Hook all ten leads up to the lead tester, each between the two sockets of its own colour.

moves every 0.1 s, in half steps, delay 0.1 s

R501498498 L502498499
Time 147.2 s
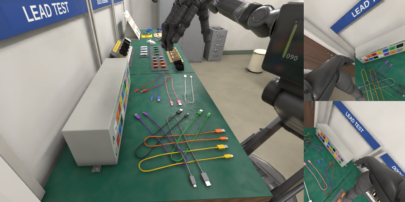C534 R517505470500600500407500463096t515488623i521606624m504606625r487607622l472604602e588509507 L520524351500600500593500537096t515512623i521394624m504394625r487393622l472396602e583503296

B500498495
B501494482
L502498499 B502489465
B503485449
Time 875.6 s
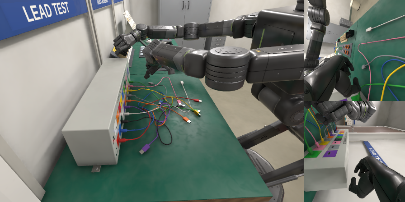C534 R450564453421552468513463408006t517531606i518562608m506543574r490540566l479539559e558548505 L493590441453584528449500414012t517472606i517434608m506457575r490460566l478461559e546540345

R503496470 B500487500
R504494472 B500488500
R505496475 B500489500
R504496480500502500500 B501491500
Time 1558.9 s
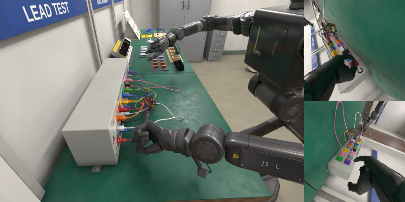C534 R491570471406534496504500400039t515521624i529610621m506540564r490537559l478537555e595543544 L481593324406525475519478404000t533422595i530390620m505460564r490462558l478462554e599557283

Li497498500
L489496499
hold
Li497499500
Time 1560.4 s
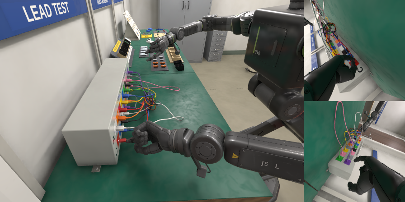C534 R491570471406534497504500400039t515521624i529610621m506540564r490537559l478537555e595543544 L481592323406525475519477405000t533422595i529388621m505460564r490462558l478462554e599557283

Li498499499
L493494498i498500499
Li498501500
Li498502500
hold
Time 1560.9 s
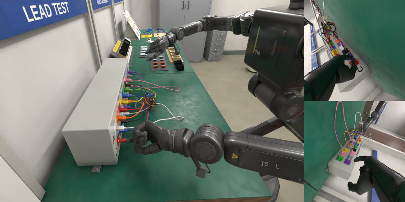C534 R491570471406534497504500400039t515521624i529610621m506540564r490537559l478537555e595543544 L480592323406525475519477405000t533422595i529388620m505460564r490462558l478462554e599556283

Li498502501
Li498500501
Li498501501
Li498502501
hold
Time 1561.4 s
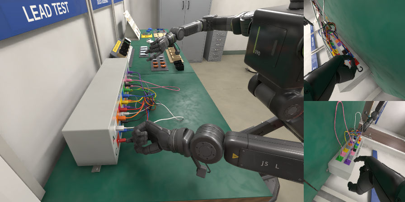C534 R491570471406534497504500400039t515521624i529610621m506540564r490537559l478537555e595543544 L480592323406525475519478404000t533422595i528389621m505460564r490462558l478462554e599556283

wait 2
L493496496i499502501
hold
L490496495
L488496495
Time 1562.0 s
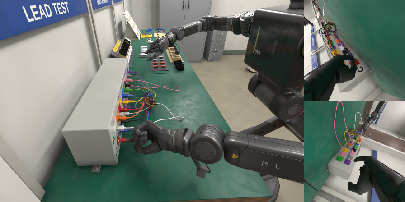C534 R491570471406534497504500400039t515521624i529610621m506540564r490537559l478537555e595543544 L480592324406525475519478404000t533422595i529390621m505460564r490462558l478462554e599556283

hold
Li498503501
hold
hold
hold
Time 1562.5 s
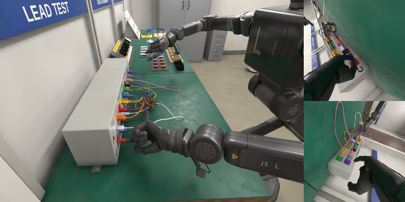C534 R491570471406534497504500400039t515521624i529610621m506540564r490537559l478537555e595543544 L480592324406525476519478404000t533422595i529390621m505460564r490462558l478462554e598555282

hold
L489496493
L489494491i497502501
hold
L489494491
L487496491
L487496491
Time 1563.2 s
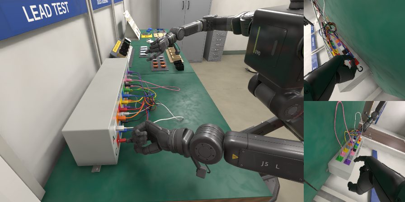C534 R491570471406534497504500400039t515521624i529610621m506540564r490537559l478537555e595543544 L480592323406525476519478404000t533422595i529389621m505460564r490462558l478462554e598555282

L487494491
Li497505501
hold
Li497506502
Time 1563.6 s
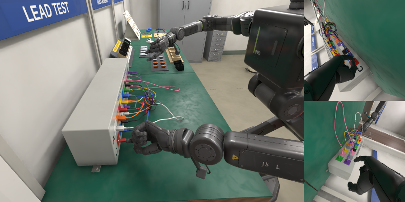C534 R491570471406534497504500400039t515521624i529610621m506540564r490537559l478537555e595543544 L480592323406525476518478404000t533422595i529388621m505460564r490462558l478462554e598554282

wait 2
L489496491
Li497507503
L488494489
Li497508503
L486494488
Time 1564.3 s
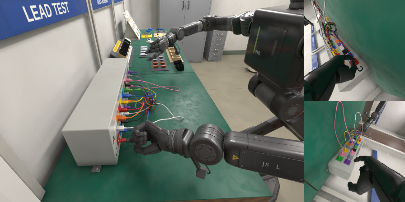C534 R491570471406534497504500400039t515521624i529610621m506540564r490537559l478537555e595543544 L480592323406525476518478404000t533422595i529388621m505460564r490462558l478462554e598554282

Li497509503
hold
hold
Li496510504
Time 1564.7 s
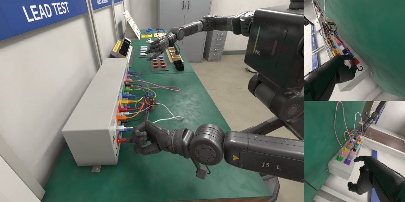C534 R491570471406534497504500400039t515521624i529610621m506540564r490537559l478537555e595543544 L480591323406525476518478404000t533422595i529388621m505460564r490462558l478462554e598553282

hold
Li496511504
Li497511503
hold
Li497509503
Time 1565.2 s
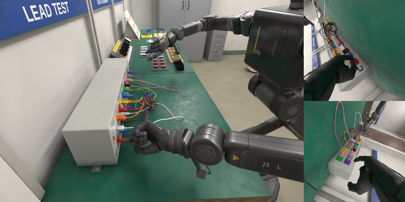C534 R491570471406534496504500400039t515521624i529610621m506540564r490537559l478537555e595543544 L480591323406525477518478404000t533422595i528390621m505460564r490462558l478462554e598553282

Li498508502
Li498506502
hold
Li498505502
L484498490
L484500490i499504501
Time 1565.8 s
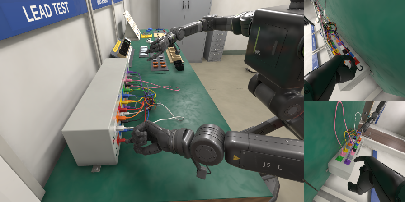C534 R491570471406534496504500400039t515521624i529610621m506540564r490537559l478537555e595543544 L480591323406525476518478404000t533422595i528392622m505460564r490462558l478462554e598553282

L483500491
L483500493
L483498493i498504501
Li498503501
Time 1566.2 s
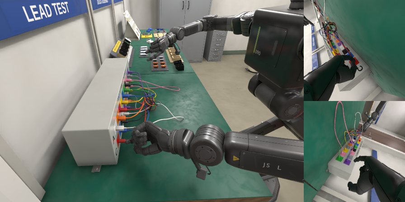C534 R491570471406534496504500400039t515521624i529610621m506540564r490537559l478537555e595543544 L480591323406525476518478404000t533422595i529392622m505460564r490462558l478462554e598553282

L483498491
Li499502501
hold
Li499501501
hold
Li499501500
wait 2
Li498501500
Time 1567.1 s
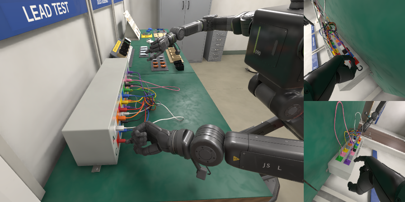C534 R491570471406534497504500400039t515521624i529610621m506540564r490537559l478537555e595543544 L480591322406525476518478404000t533422595i529391622m505460564r490462558l478462554e598553282

L484500494
L486500496
L488498495i499500501
L491498497
L493496498i499500500
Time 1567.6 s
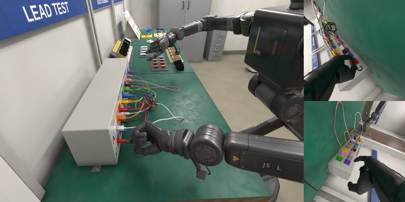C534 R491570471406534497504500400039t515521624i529610621m506540564r490537559l478537555e595543544 L480591323406525476518478404000t533422595i528392622m505460564r490462558l478462554e598553282

L496498499499496502500i499499500
L498498499
L499498498i499498499
L502496499
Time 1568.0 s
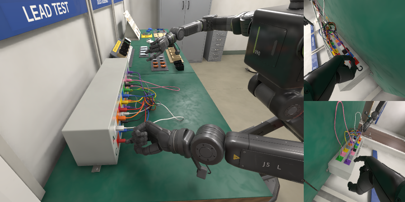C534 R491570471406534497504500400039t515521624i529610621m506540564r490537559l478537555e595543544 L480591323406524475519477405000t533422595i528392622m505460564r490462558l478462554e599555282

L506496498i500498499
L510494497
L517490493i500498499
L521484485
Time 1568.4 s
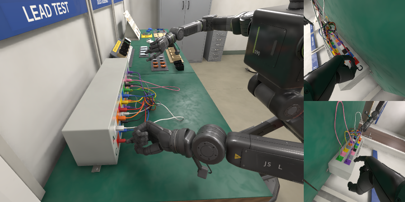C534 R491570471406534497504500400039t515521624i529610621m506540564r490537559l478537555e595543544 L481591322406524474520478405000t533422595i528390621m505460564r490462558l478462554e600556282

L522476475i501500500
L519470471
L513474473e517474488
L509480481e512482492
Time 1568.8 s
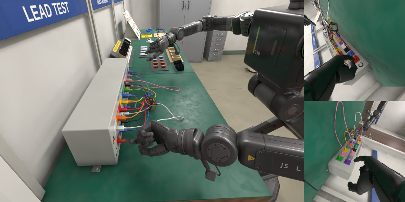C534 R491570471406534497504500400039t515521624i529610621m506540564r490537559l478537555e595543544 L485587318406524474520478405000t533422595i529390621m505460564r490462558l478462554e604551279

L505490490e507490496
L503494495e501494498
hold
hold
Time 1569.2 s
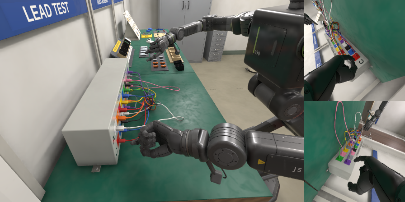C534 R491570471406534497504500400039t515521624i529610621m506540564r490537559l478537555e595543544 L486585315406524474521478405000t533422595i529390621m505460564r490462558l478462554e606549278

hold
hold
hold
L514476506496500499500
L527450513490500501500
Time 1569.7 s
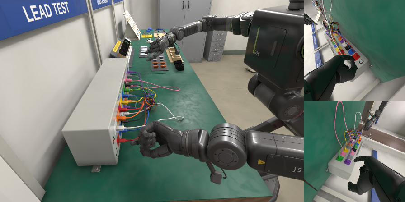C534 R491570471406534497504500400039t515521624i529610621m506540564r490537559l478537555e595543544 L486585315406524474521478405000t533422595i529390621m505460564r490462558l478462554e606549278

L541428517484500501500
L545424524482502501500
L542438548477502501500
L535460573477502499500
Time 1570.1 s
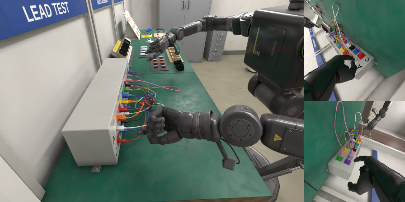C534 R491570471406534497504500400039t515521624i529610621m506540564r490537559l478537555e595543544 L492573319406521473520469407000t533422595i529390621m505460564r490462558l478462554e611546276

L527480590477500499500
L522488592477500499500
L515500583479498500500
L509512572483500499500
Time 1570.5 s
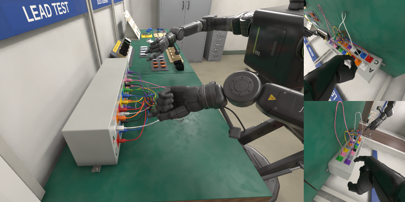C534 R491570471406534497504500400039t515521624i529610621m506540564r490537559l478537555e595543544 L498568334406517470519454413000t533422595i529390621m505460564r490462558l478462554e605549278

L502526556487500498500
L494534542489500499500
L488538529491500498500
L483536520
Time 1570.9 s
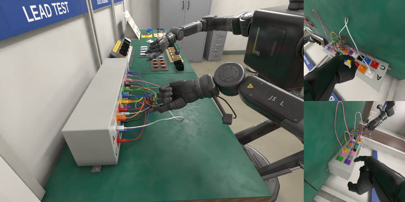C534 R491570471406534497504500400039t515521624i529610621m506540564r490537559l478537555e595543544 L498572346406514468519445419000t533422595i529390621m505460564r490462558l478462554e595556284

L478528511498500499500
L475524506
L474518504
L475516501
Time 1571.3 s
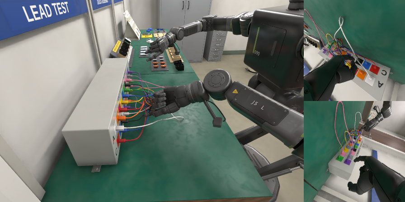C534 R491570471406534497504500400039t515521624i529610621m506540564r490537559l478537555e595543544 L494578349407514467519443420000t533422595i529390621m505460564r490462558l478462554e591561288

L477514499
L477514499
L479512500
L481510499
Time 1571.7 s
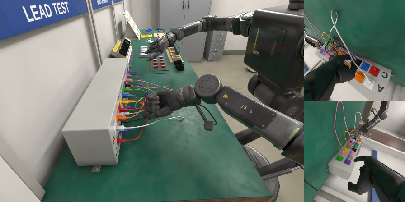C534 R491570471406534497504500400039t515521624i529610621m506540564r490537559l478537555e595543544 L489582350407514468519443420000t533422595i529390621m505460564r490462558l478462554e589563290

L481510499
L483510499
L489506499
hold
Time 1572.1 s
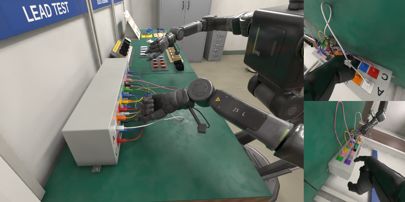C534 R491570471406534497504500400039t515521624i529610621m506540564r490537559l478537555e595543544 L485585350407514468519443420000t533422595i529390621m505460564r490462558l478462554e586564292

hold
hold
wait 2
L498500499
L491504498
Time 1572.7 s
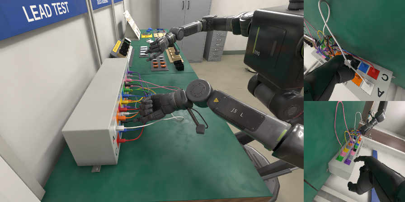C534 R491570471406534497504500400039t515521624i529610621m506540564r490537559l478537555e595543544 L484585350406514468519443420000t533422595i529390621m505460564r490462558l478462554e586564292

L487506500
L487504500
L490502501
L492500500
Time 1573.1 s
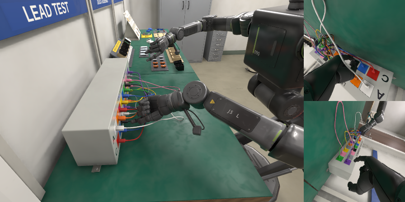C534 R491570471406534497504500400039t515521624i529610621m506540564r490537559l478537555e595543544 L481586350407515468519443420000t533422595i529390621m505460564r490462558l478462554e585565293

L489500499i499500500
L489500499
L490500501m500500501
L492498500
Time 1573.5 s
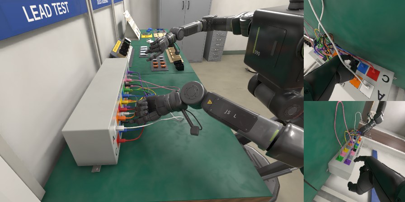C534 R491570471406534496504500400039t515521624i529610621m506540564r490537559l478537555e595543544 L480587350406515468518443420000t533422595i529391621m505460564r490462558l478462554e584565294

L493496498i499499500
L493498498
L495498497
Li498499500
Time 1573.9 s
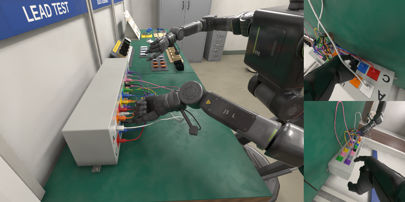C534 R491570471406534496504500400039t515521624i529610621m506540564r490537559l478537555e595543544 L479586350406515468518443420000t533422595i530391622m505460565r490462558l478462554e583565294

Lm500501499
hold
Li498498499
hold
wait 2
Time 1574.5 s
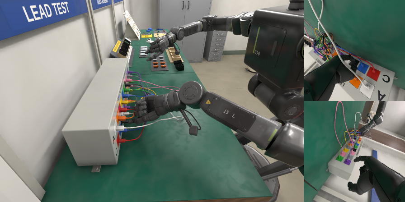C534 R491570471406534496504500400039t515521624i529610621m506540564r490537559l478537555e595543544 L479586350406515468518443420000t533422595i529390621m505460564r490462558l478462554e583565294

L495498497m500499500
L493498498
L493498496
L491498497
Li497499499
L489496497
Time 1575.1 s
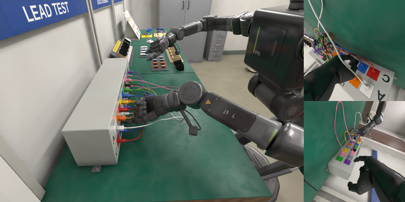C534 R491570471406534496504500400039t515521624i529610621m506540564r490537559l478537555e595543544 L479586350406516469517442420000t533422595i529389621m505459564r490462558l478462554e583564294

Li497500500
hold
Lm500501500
Li497501501
Li496502501
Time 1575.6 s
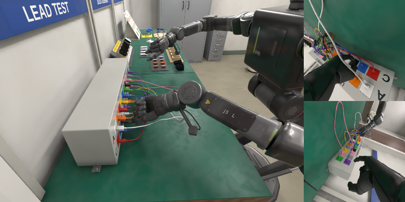C534 R491570471406534496504500400039t515521624i529610621m506540564r490537559l478537555e595543544 L479586350406516469516442420000t533422595i529389621m505460564r490462558l478462554e583564294

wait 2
L491498497i496502501
L490498495
Lm500500499
L488498493i496503501
hold
Li496504502
L488498493
Lm500499500
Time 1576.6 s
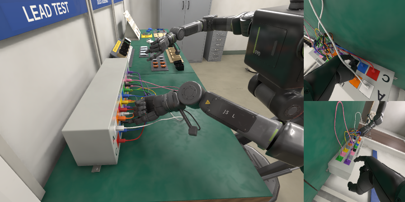C534 R491570471406534497504500400039t515521624i529610621m506540564r490537559l478537555e595543544 L479586349406516470516442420000t533422595i529389621m505460563r490462558l478462554e583564294

hold
hold
hold
hold
L488496493m500501500
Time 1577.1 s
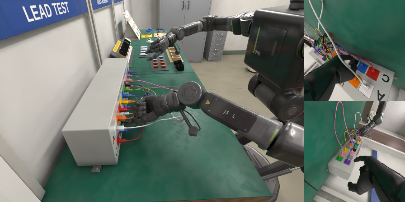C534 R491570471406534496504500400039t515521624i529610621m506540564r490537559l478537555e595543544 L479586349406517470516442420000t533422595i529388621m505459564r490462558l478462554e583564294

hold
L485496492i497505502
hold
L485494492
hold
Li496506502
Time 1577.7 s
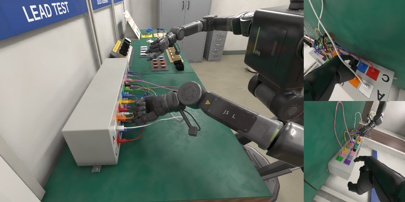C534 R491570471406534496504500400039t515521624i529610621m506540564r490537559l478537555e595543544 L478586349406517470515443420000t533422595i529388621m505460564r490462558l478462554e583563294

hold
Li496507502
Li495509502
hold
Li495509503
L487496491
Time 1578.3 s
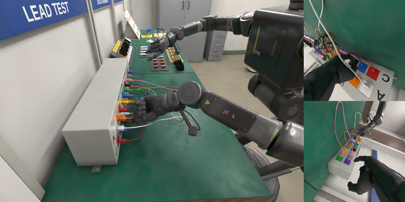C534 R491570471406534496504500400039t515521624i529610621m506540564r490537559l478537555e595543544 L478586349406517470515442420000t533422595i529388620m505460564r490462558l478462554e583563294

Li496509503
hold
Li496510503
L486496490i496510504
Li496510504
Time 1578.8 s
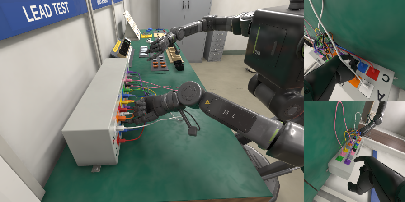C534 R491570471406534496504500400039t515521624i529610621m506540564r490537559l478537555e595543544 L478586349406517470515443420000t533422595i529389620m505460564r490462558l478462554e583563294

L486496488
Li496511504
Li496511504
Li496511504
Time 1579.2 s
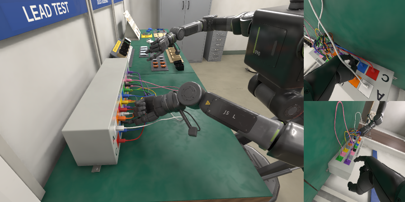C534 R491570471406534496504500400039t515521624i529610621m506540564r490537559l478537555e595543544 L478586349406517470515443420000t533422595i529389621m505460564r490462558l478462554e583563293

L484494490i496511503
Li496511503
hold
hold
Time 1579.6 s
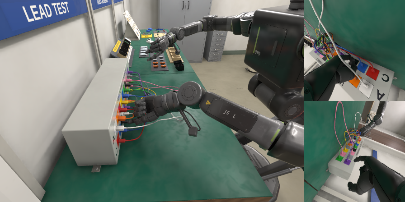C534 R491570471406534496504500400039t515521624i529610621m506540564r490537559l478537555e595543544 L479586349406517470515443419000t533422595i528391622m505460564r490462558l478462554e583563293

hold
hold
Li496508503
L483498491
hold
Li497508502
L483500493i497507502
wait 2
Li497506502
hold
Li497505501
hold
Li497504501
Li497505502
Lm500499500
hold
Li498504501
L486498494
L490498495i498503501m500501500
L493500496i497504502
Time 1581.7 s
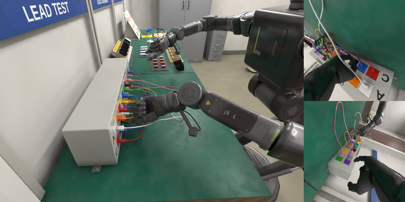C534 R491570471406534496504500400039t515521624i529610621m506540564r490537559l478537555e595543544 L479586349406517470515443419000t533422595i529391621m505459564r490462558l478462554e583563293

L495498497
L498498499i498503501
L500496500
L504496501i498502501
